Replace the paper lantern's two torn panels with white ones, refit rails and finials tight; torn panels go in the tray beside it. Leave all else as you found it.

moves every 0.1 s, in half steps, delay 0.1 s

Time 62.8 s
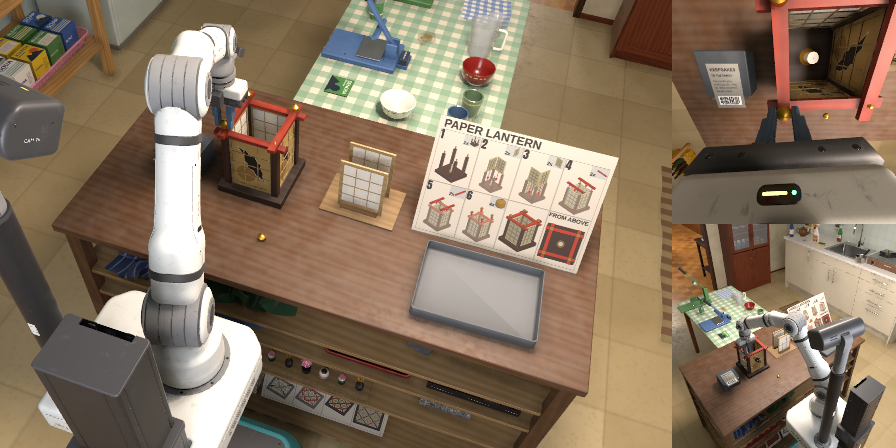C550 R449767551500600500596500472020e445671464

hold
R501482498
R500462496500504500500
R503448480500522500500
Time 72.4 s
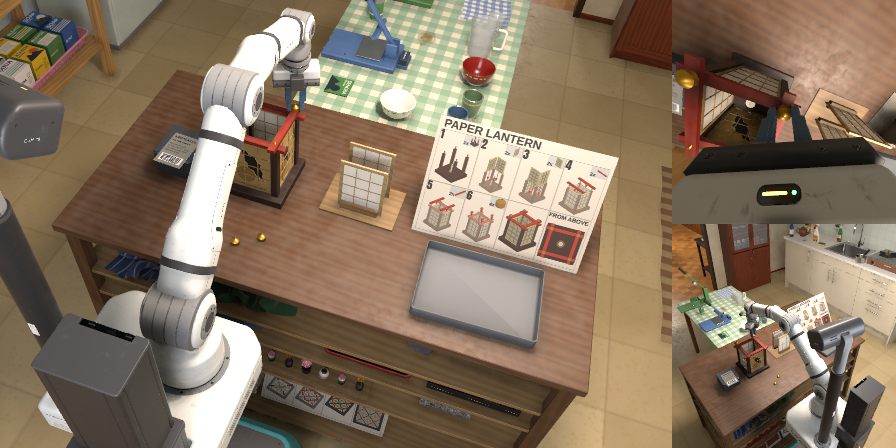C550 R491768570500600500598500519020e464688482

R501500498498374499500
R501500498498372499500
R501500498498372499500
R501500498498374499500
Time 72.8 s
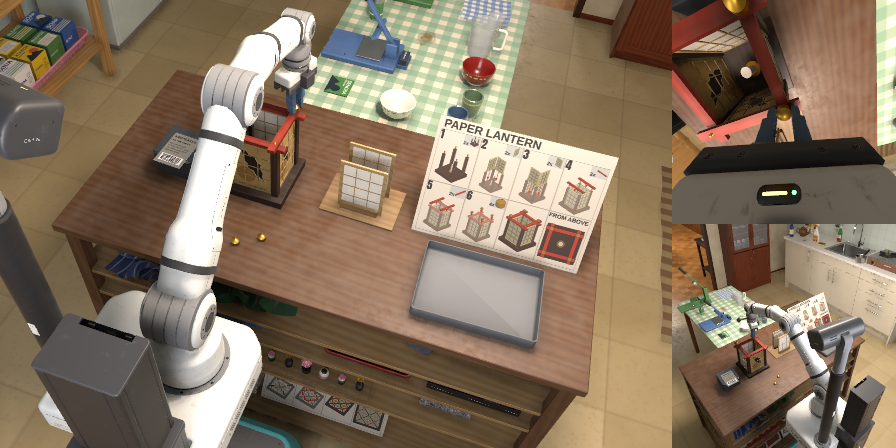C550 R491768570500600500549500587020e464688482

R501500498498374499500
R501500498498374499500
R501500498498374499500
R501500498498372499500
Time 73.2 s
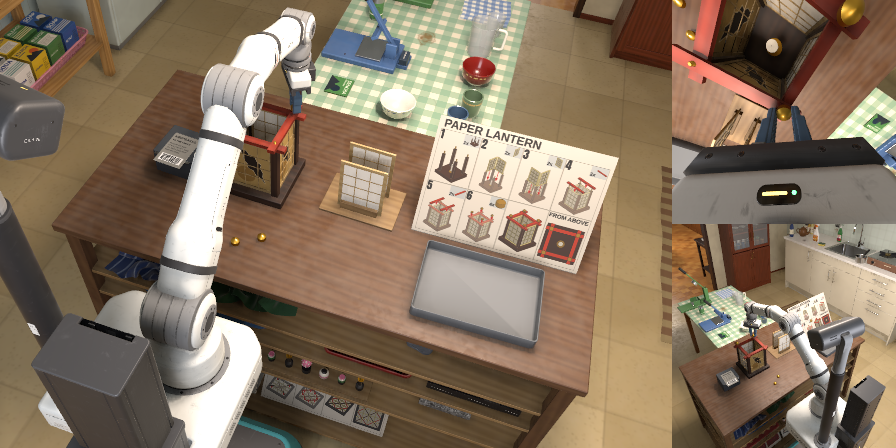C550 R491768570500600500464500593020e464688482

R501500498498372499500
R501500498498374499500
R501500498498374499500
R501500498498374499500
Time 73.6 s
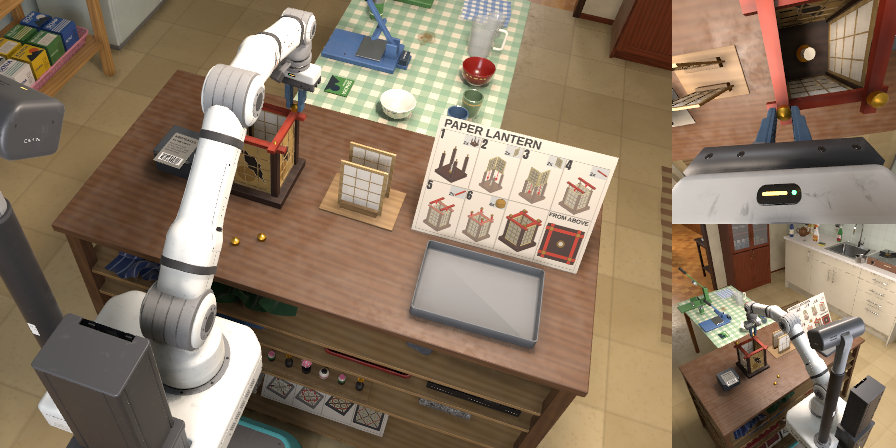C550 R491768570500600500405499531020e464688482

R501500498499372497500
R501500498499372497500
R501500498499372497500
R501500498499374497500
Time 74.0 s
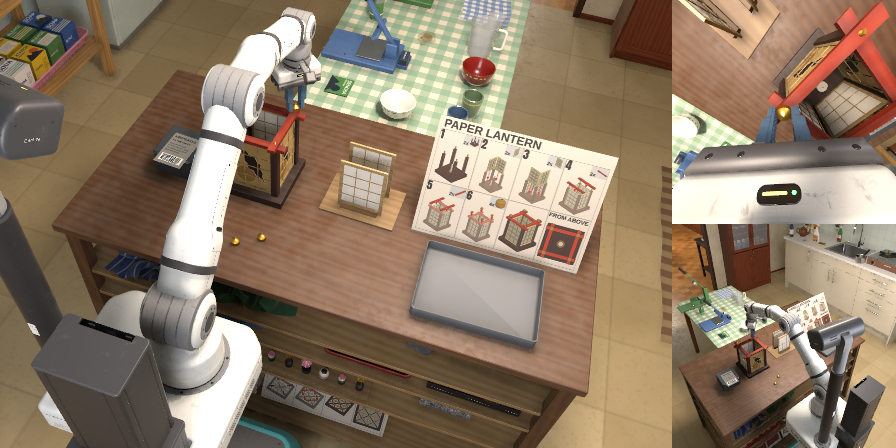C550 R490768570500600500416500445020e464689482

R501500498501374498500
R501500498500374500500
R503500499500374500500
R503500499501372498500
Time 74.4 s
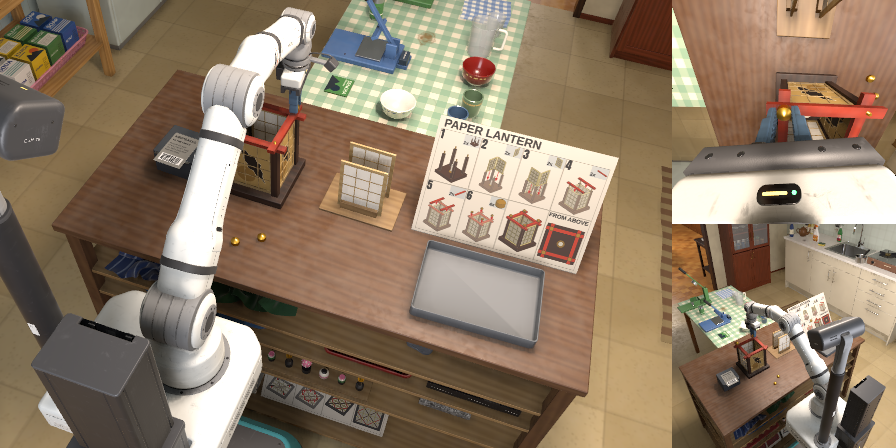C550 R490768570500600500489500401020e464689482

R503500499501372498500
R503500499501376498500
R503500499500394500500
R503500499500418500500
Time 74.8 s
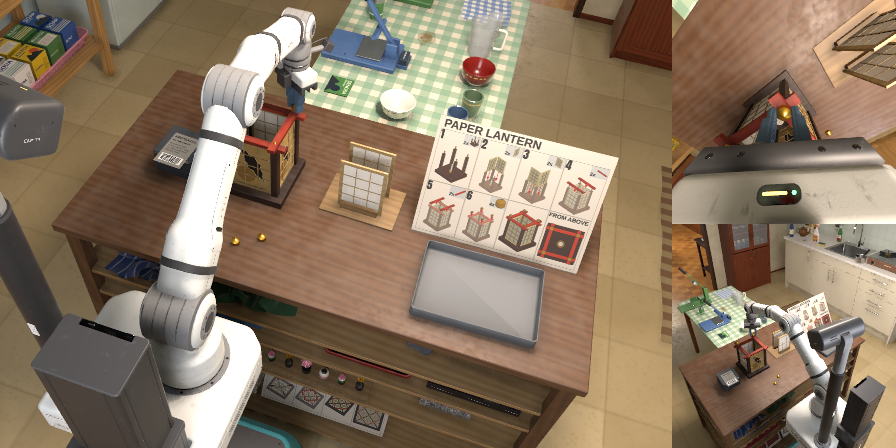C550 R490768570500600500569500428020e464688482

R503500499500452500500
hold
hold
hold
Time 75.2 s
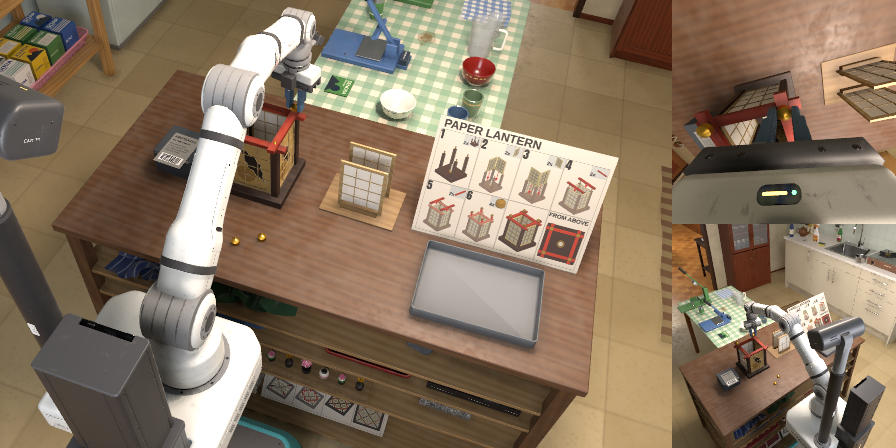C550 R490768570500600500587500451020e464689482

R500500500500500500500
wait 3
R501500498500528500511
R503500499501558498500
R503500499500592500500
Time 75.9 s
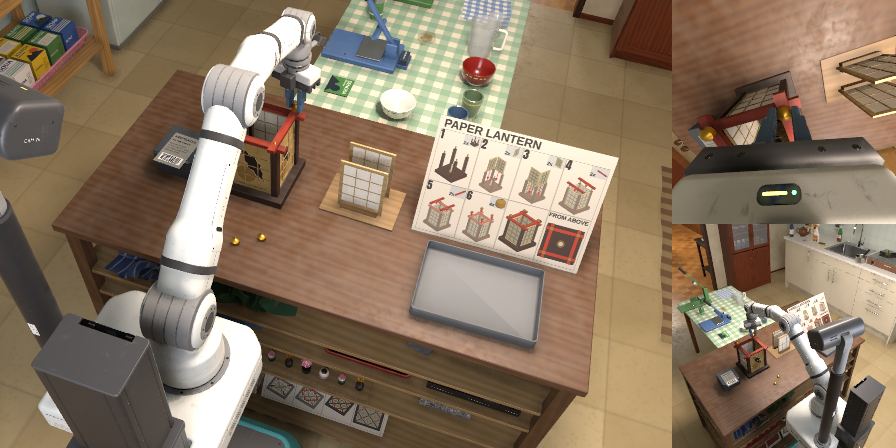C550 R490768570500600500581500441021e464689482

R500500500500614500500
R498500499500624500500
R498500499500626500500
R500498500500626500500
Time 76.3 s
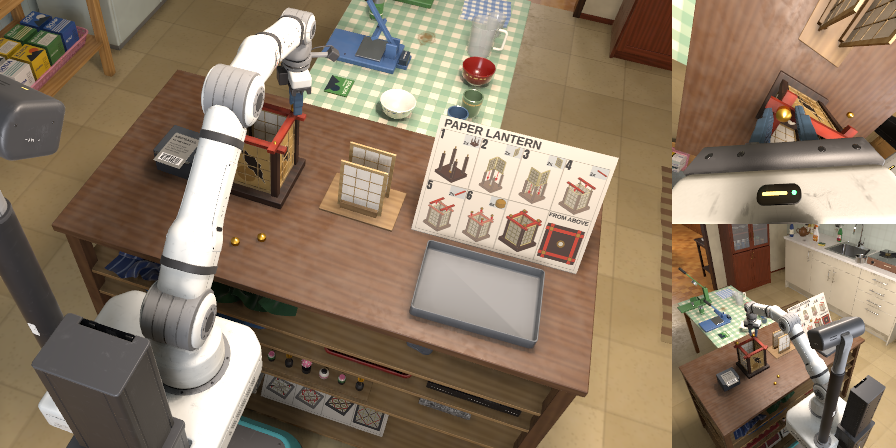C550 R491768570500600500516500401031e464688482

R500500500500626500500
R500500500500626500500
R500500500500628500500
R500498500500628500500
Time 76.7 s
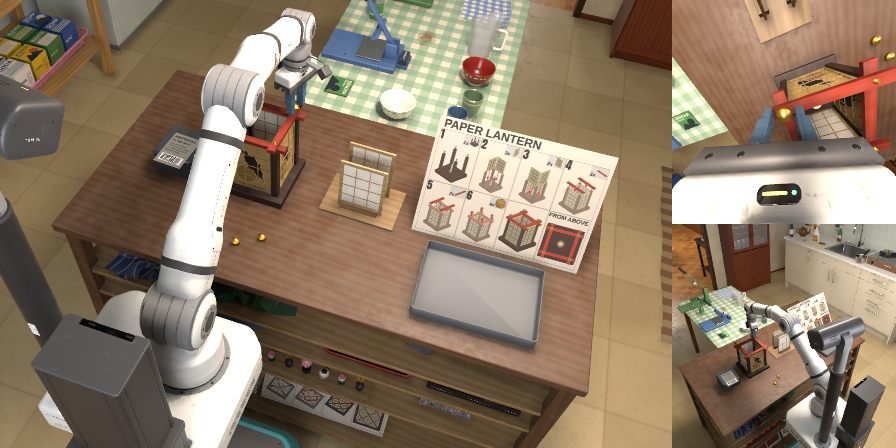C550 R491768570500600500434500425031e464688482

R500500500500626500500
R498498499500626500500
R501500498502626501500
R500500500502626501500
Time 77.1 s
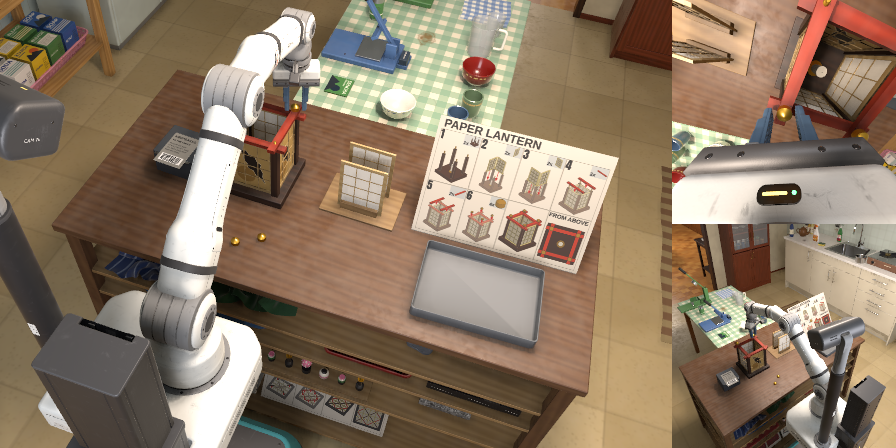C550 R491768570500600500400500504031e464689482

R500500500500626500500
R500498500500628500500
R500500500500628500500
R501500498500626500500
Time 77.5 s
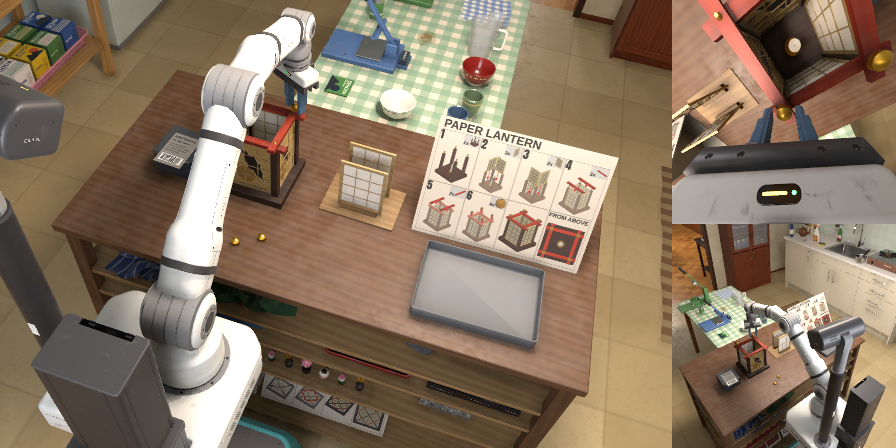C550 R491768570500600500440500580031e464689482

R498500499500626500500
R498500499502626501500
R500498500502624501500
R501498498500604500500
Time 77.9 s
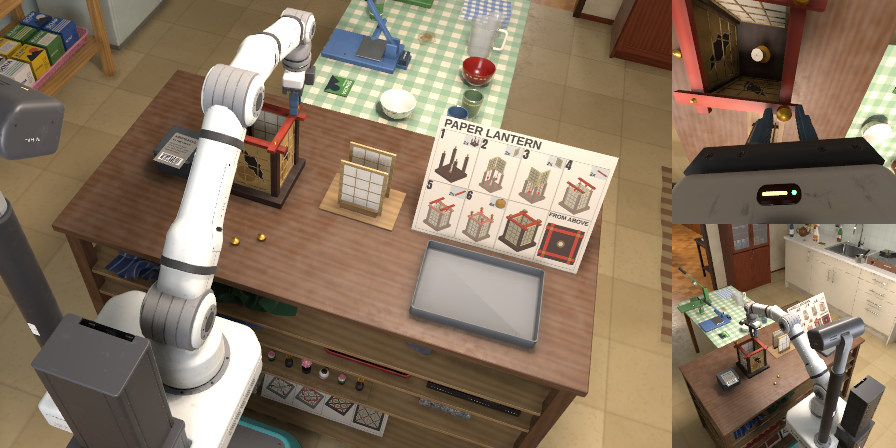C550 R491768570500600500524500597031e464688482

R500500500500576500468
R500500500500518500500
R500498500500462500500
R500498500500414500500
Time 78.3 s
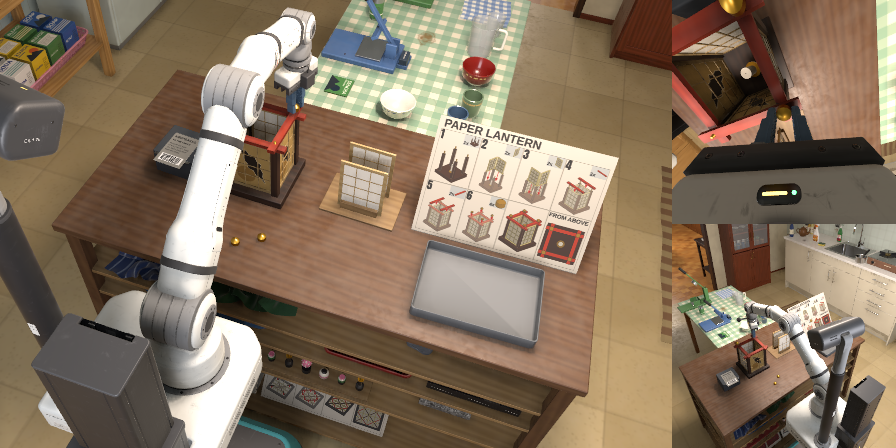C550 R491768570500600500557500582021e464689482

R500498500500388500500
R500498500500376500500
R500498500500372500500
R501498498500372500500
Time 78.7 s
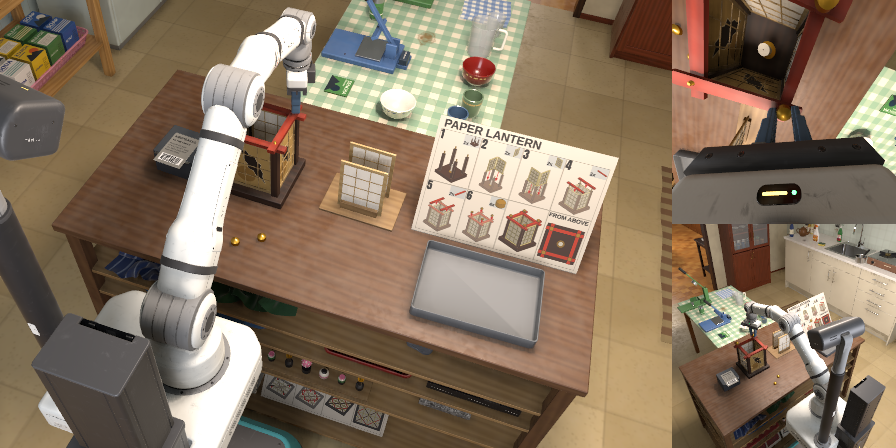C550 R491768570500600500483500599020e464689482

R499498497500374500500
R499498497500374500500
R499498497500374500500
R501498498500372500500
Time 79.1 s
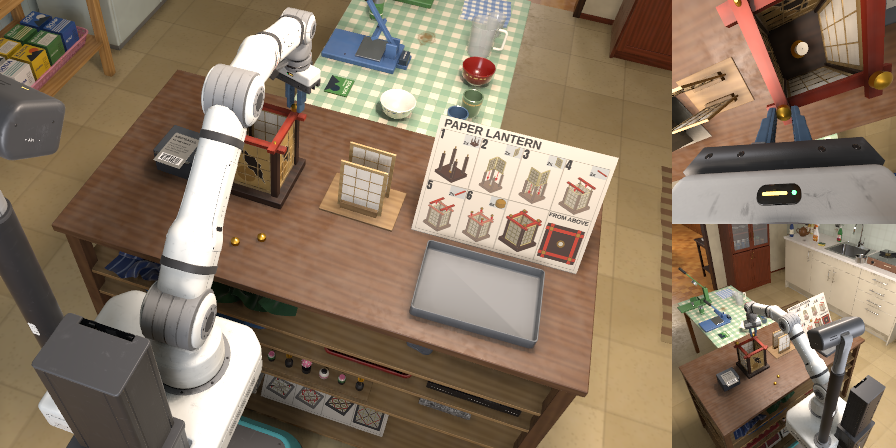C550 R491768570500600500413500549020e464689482

R501498498500372500500
R501498498500374500500
R501498498500374500500
R501498498501374498500
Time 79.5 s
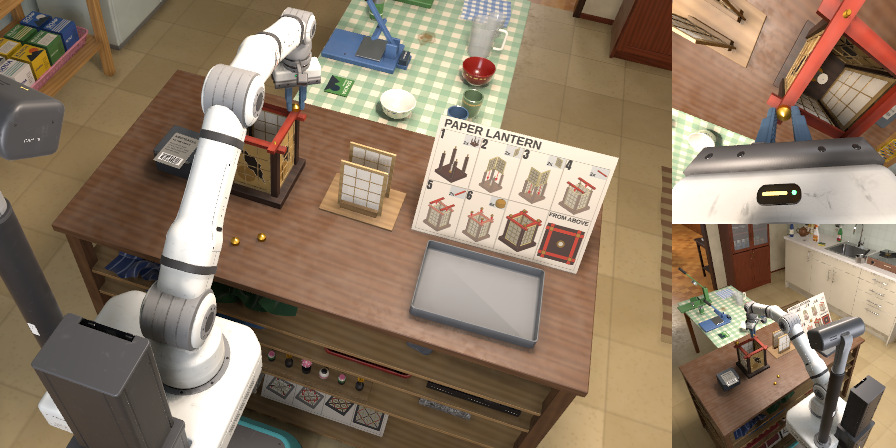C550 R490768570500600500407500464020e464689482

R501498498501372498500
R501498498501372498500
R503498499499374497500
R503498499501374498500
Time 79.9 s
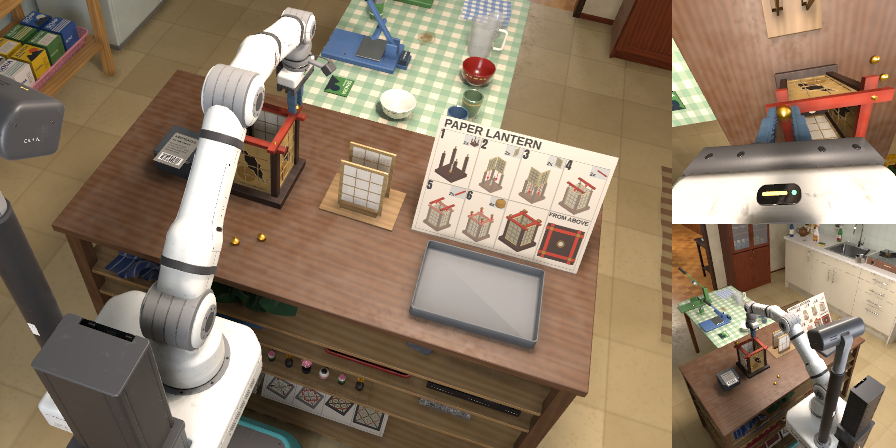C550 R490768570500600500470500405020e464688482

R503498499501374498500
R503498499500374500500
R503498499500376500500
R503498499501394498500
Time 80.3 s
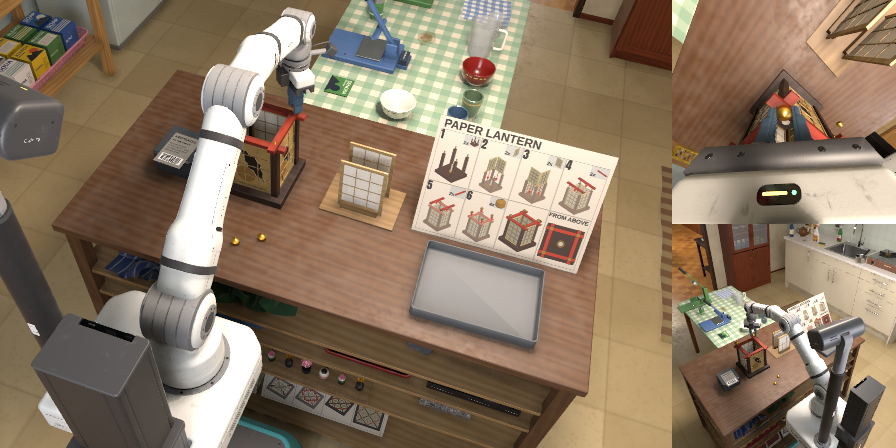C550 R490768570500600500554500416020e464688482

R502498501501420498500
R502498501500456500500
R502498501500482500500
hold
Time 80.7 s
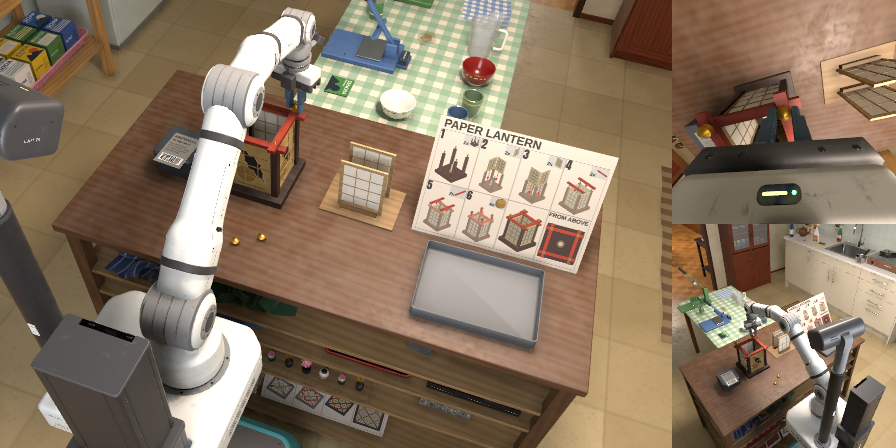C550 R490768570500600500587500450020e464688482

hold
R502498501501528498510
R502498501501560498500
R502498501501592498500
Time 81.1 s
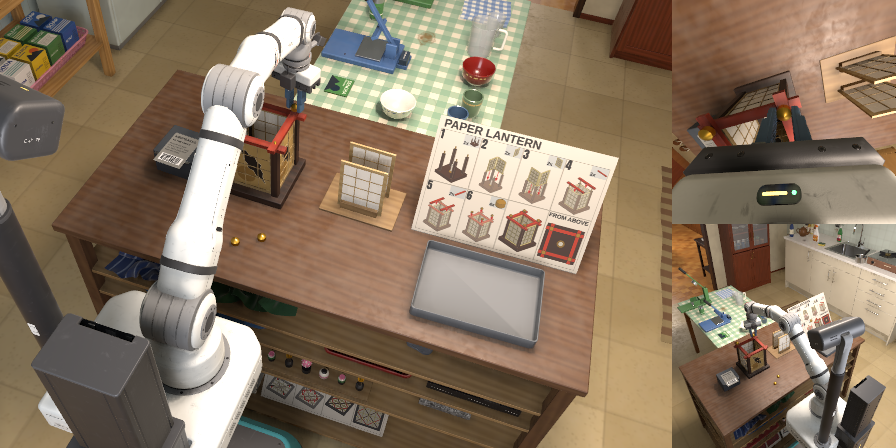C550 R490768570500600500581500442020e464688482

R502500501500614500500
R500500500500626500500
R500500500500628500500
R498498499500626500500
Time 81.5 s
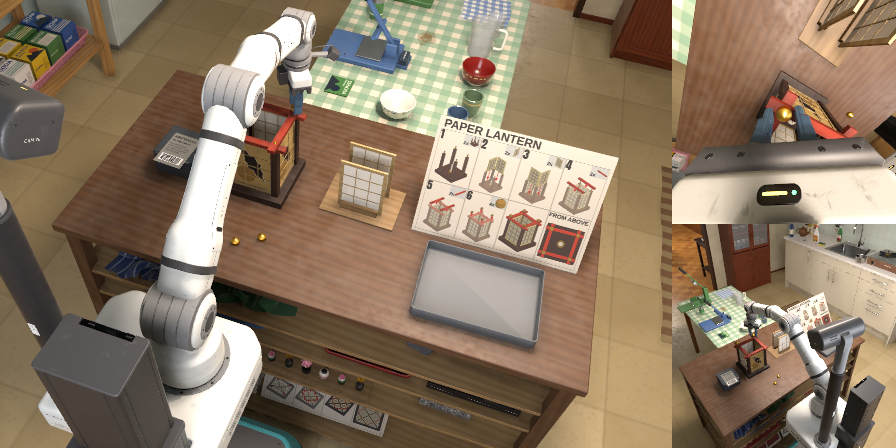C550 R491768570500600500516500401030e464689482

R498500499500626500500
R500500500500626500500
R500500500500626500500
R500500500500628500500
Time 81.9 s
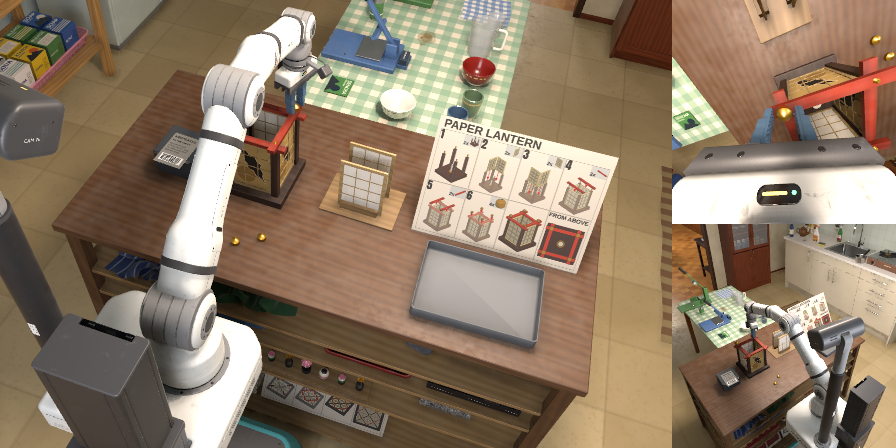C550 R491768570500600500434500425030e464689482

R499500497500628500500
R501500498500626500500
R500498500500626500500
R500498500500626500500
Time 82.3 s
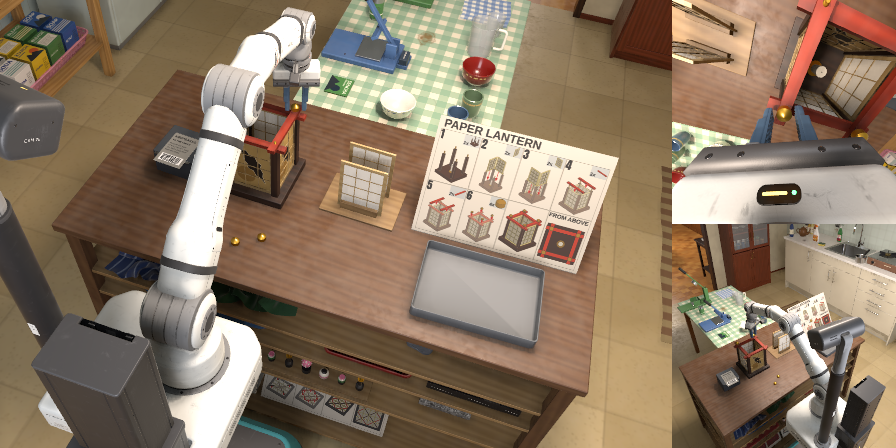C550 R491768570500600500400500504030e464688482

R500500500502626501500
R500500500502626501500
R500498500500628500500
R500500500500628500500
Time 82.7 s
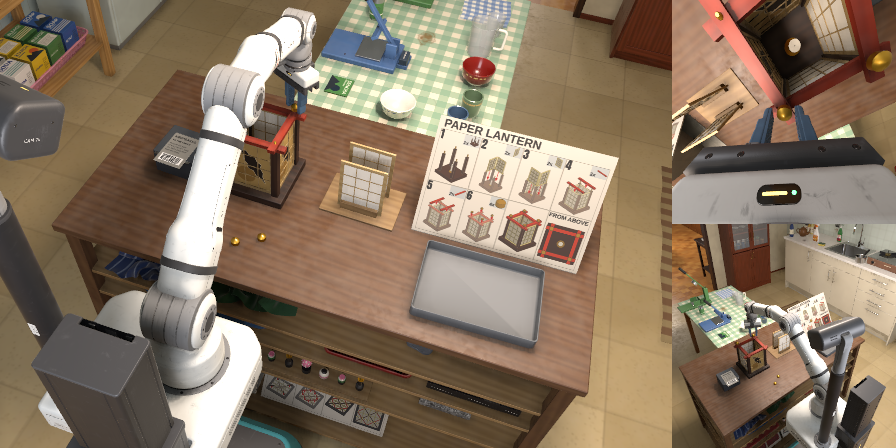C550 R491768570500600500440500580030e464688482

R498500499500626500500
R499500497500626500500
R500498500500622500500
R500500500500604500500
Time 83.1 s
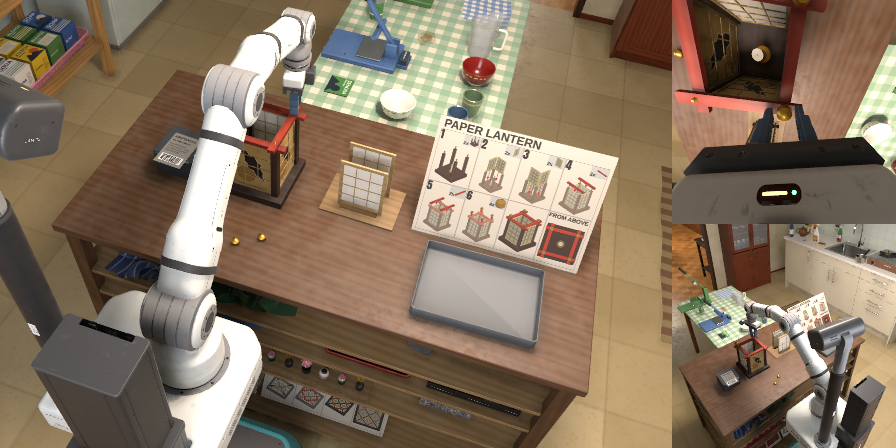C550 R491768570500600500524500597030e464688482

R500500500500576500469
R500500500500520500500
R500498500500462500500
R500498500500414500500
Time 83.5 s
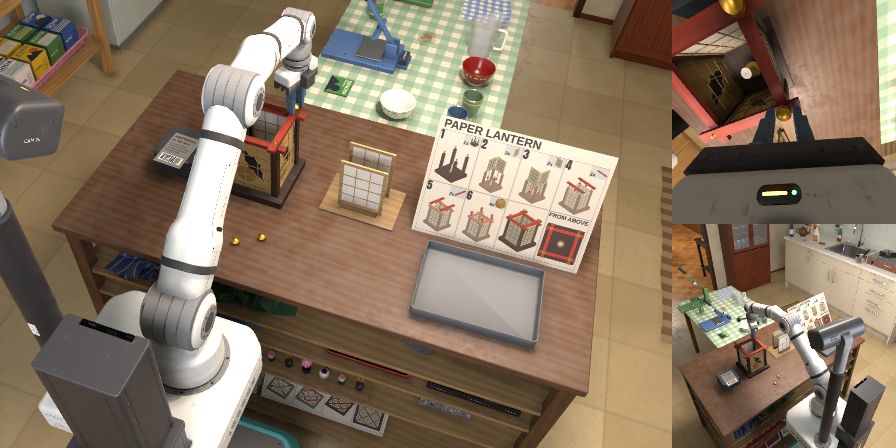C550 R491768570500600499557501582022e464689482

R500498500500386500500
R500498500500374500500
R500498500500374500500
R500498500500374500500
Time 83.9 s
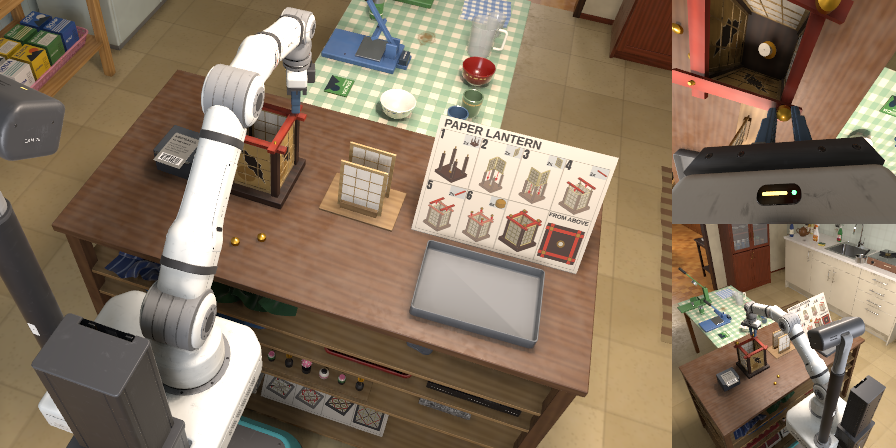C550 R491768570500600499483501598020e464689482

R500498500500374500500
R501498498500372500500
R501498498500372500500
R501498498500374500500
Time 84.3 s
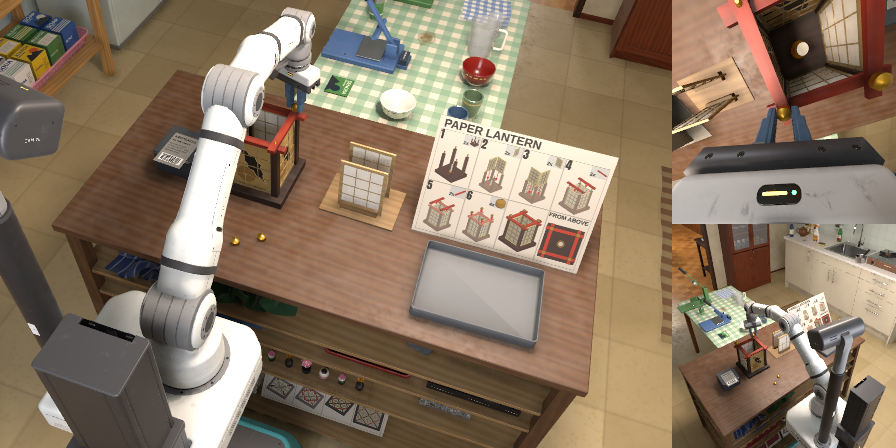C550 R491768570500600500413500549020e464688482

R501498498500374500500
R501498498500374500500
R501498498500374500500
R501498498500374500500
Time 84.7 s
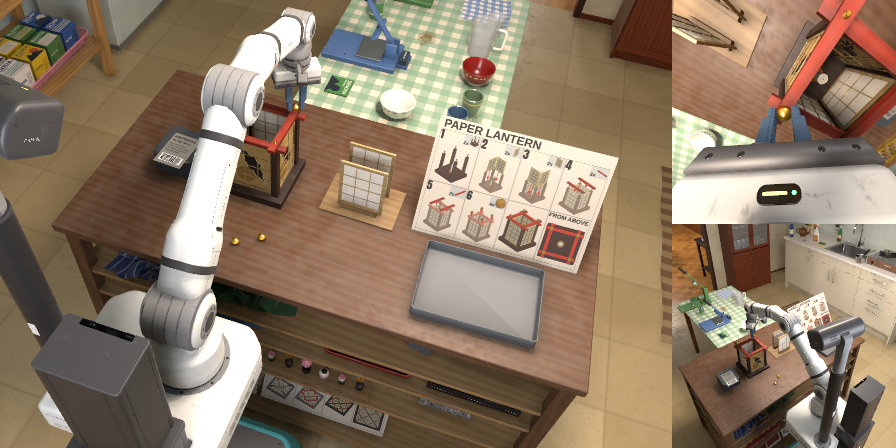C550 R491768570500600500407500464020e464688482

R501498498498372499500
R501498498498372499500
R501498498500374500500
R501498498500374500500
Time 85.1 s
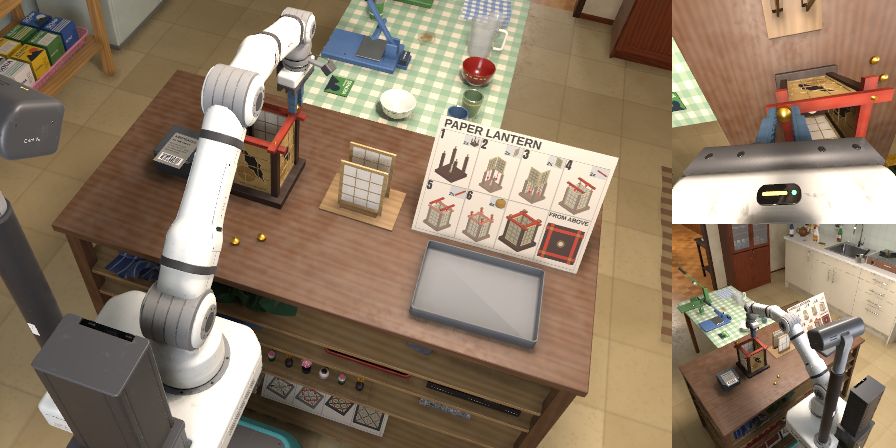C550 R491768570500600500469500405020e464688482

R501498498500374500500
R501498498501372498500
R500498500501376498500
R500498500498394499500
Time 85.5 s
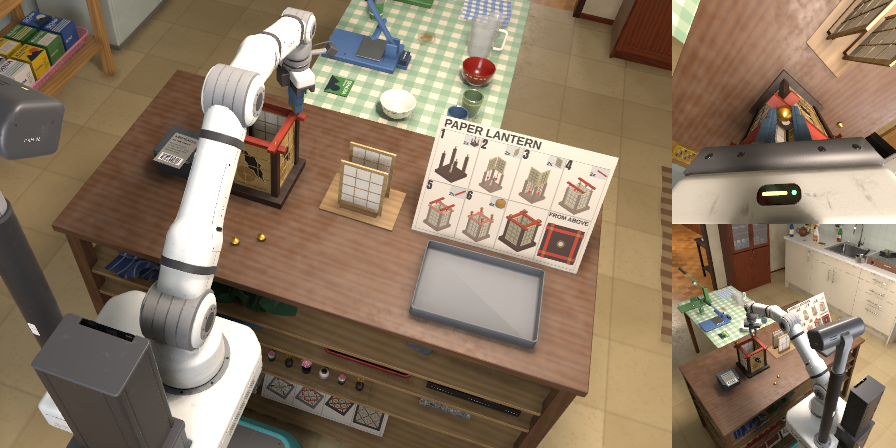C550 R491768570500600500554500416020e464688482

R500498500498420499500
R500498500500454500500
hold
hold
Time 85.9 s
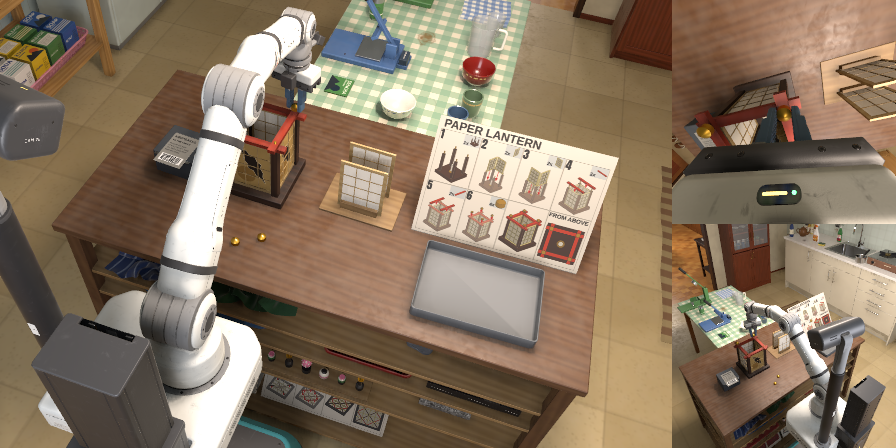C550 R491768570500600500587500451020e464689482

hold
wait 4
R500498500501528498511
R500498500501558498500
R500498500500590500500
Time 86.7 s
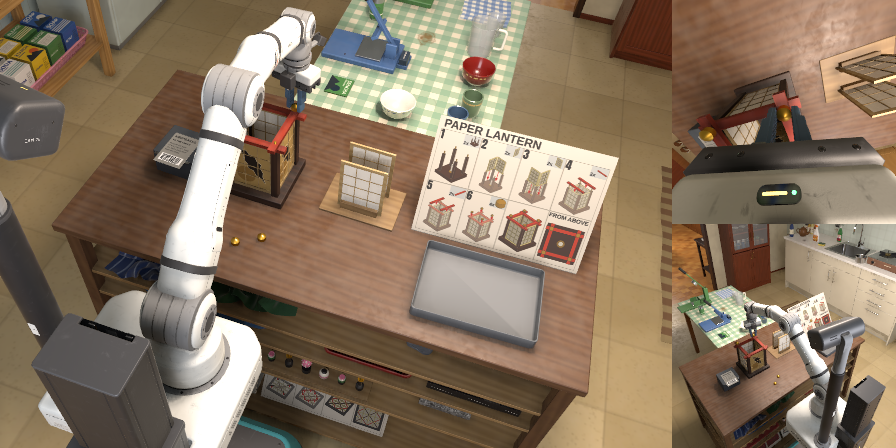C550 R491768570500600500580500441021e464688482

R500498500500612500500
R501500498500624500500
R498500499500626500500
R498500499500626500500
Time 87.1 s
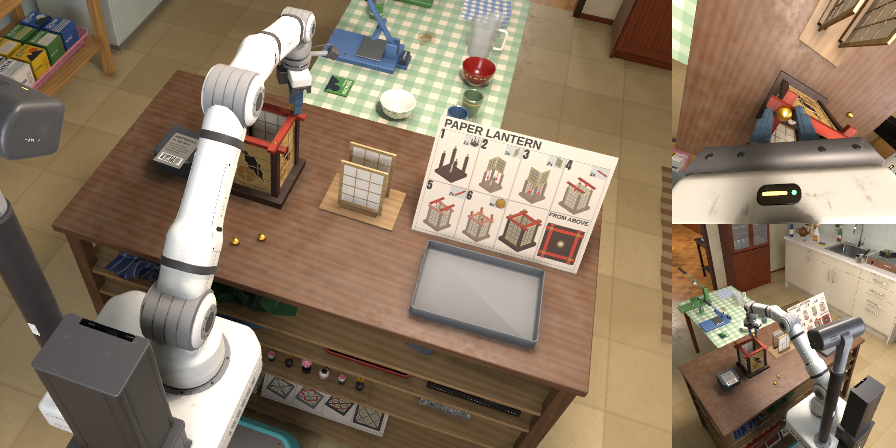C550 R491768570500600500516500401031e464688482

R500500500500628500500
R501500498500628500500
R501498498502626501500
R500498500502626501500
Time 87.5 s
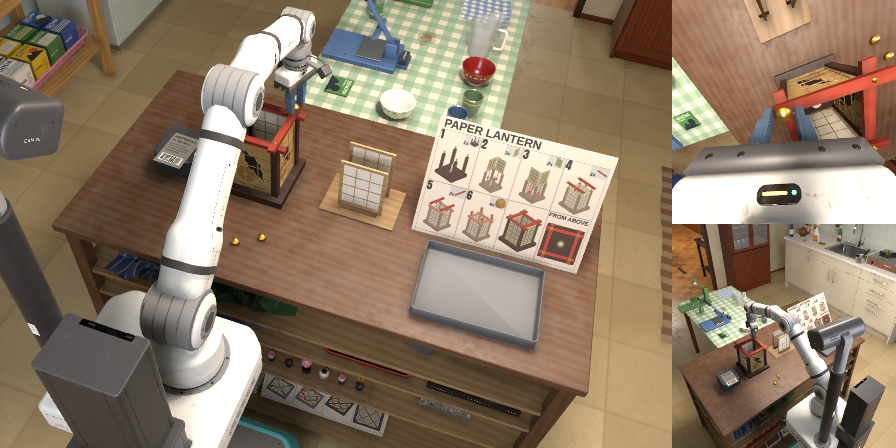C550 R491768570500600500433500425031e464688482

R500498500500626500500
R500500500500628500500
R498500499500626500500
R498500499500626500500
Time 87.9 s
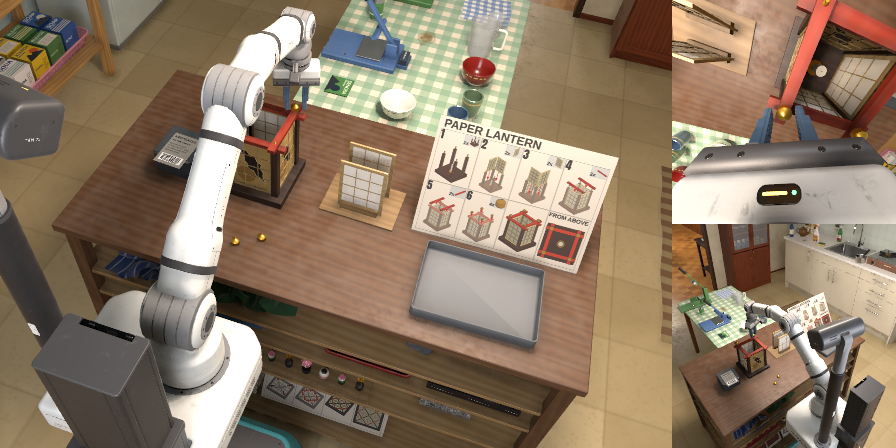C550 R491768570500600500400500505031e464688482

R500500500500626500500
R500500500502628501500
R500500500502628501500
R501498498502626501500
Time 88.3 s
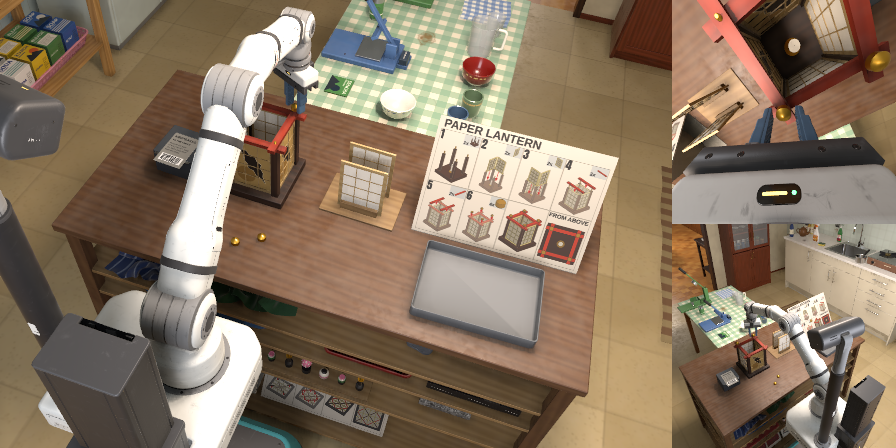C550 R491768570500600500440500580031e464688482

R500500500500626500500
R500500500500626500500
R498500499500624500500
R500498500502604501500
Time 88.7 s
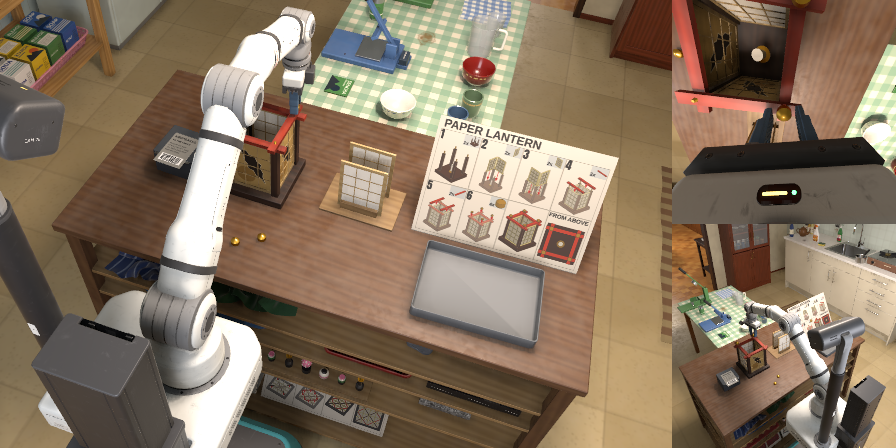C550 R491768570500600500524500597031e464688482

R500498500502576501469
R501498498500518500500
R501500498500462500500
R500500500500414500500
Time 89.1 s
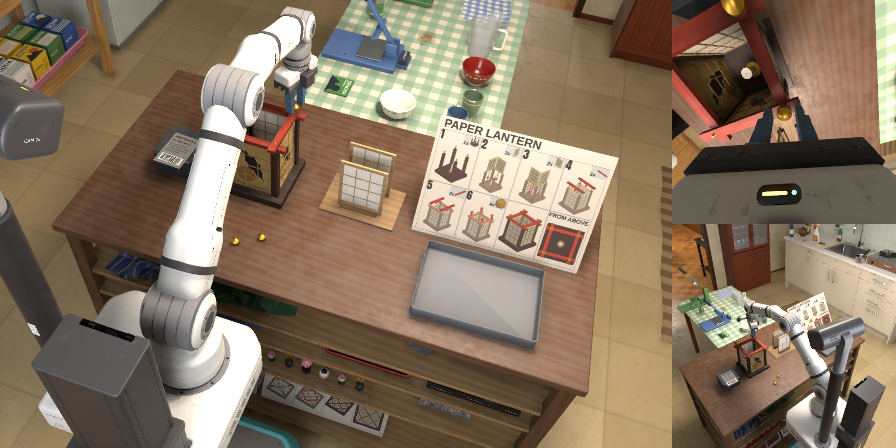C550 R491767570500600500557500582027e464688482

R500500500500388500500
R498500499498376499500
R498500499498374499500
R498500499500372500500
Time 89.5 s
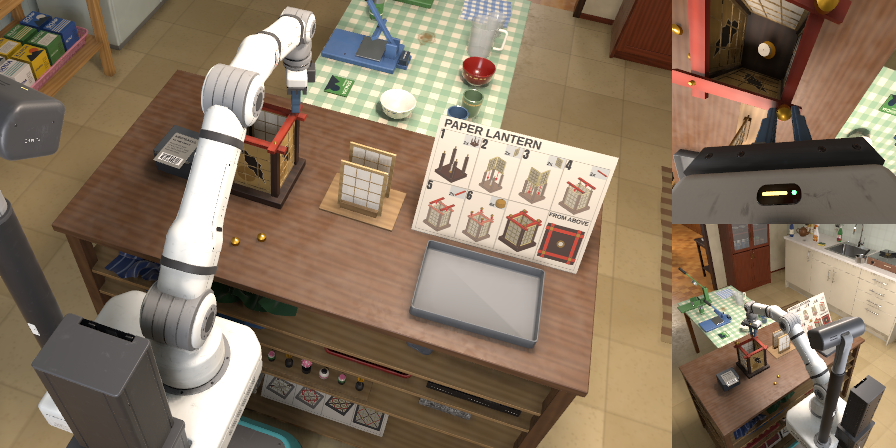C550 R491767570500600500483500599020e464688482

R498500499500372500500
R498500499498372499500
R498500499498374499500
R498500499498374499500
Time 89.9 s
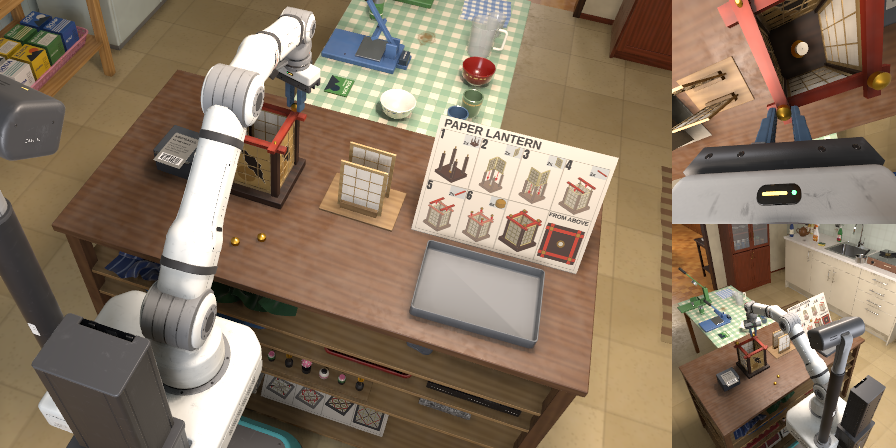C550 R491767570500600500413500549020e464688482

R498500499498374499500
R498500499498372499500
R498500499498372499500
R501500498500374500500
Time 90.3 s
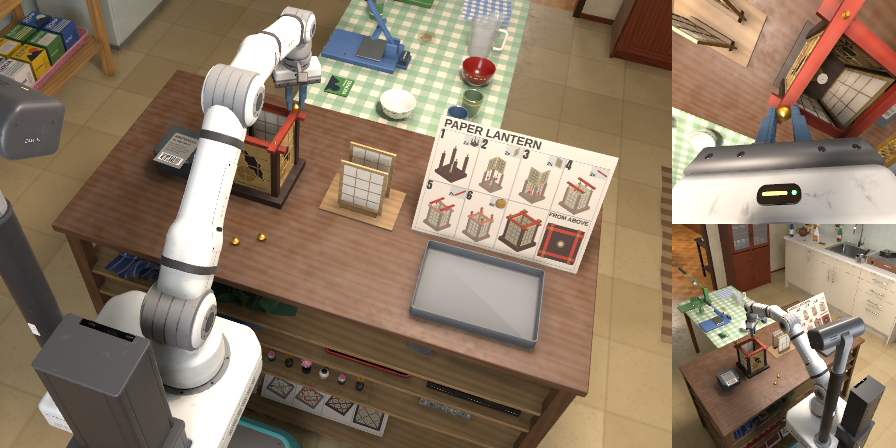C550 R491767570500600500407500463020e464688482

R501500498500374500500
R500500500500374500500
R500500500501374498500
R500500500501374498500
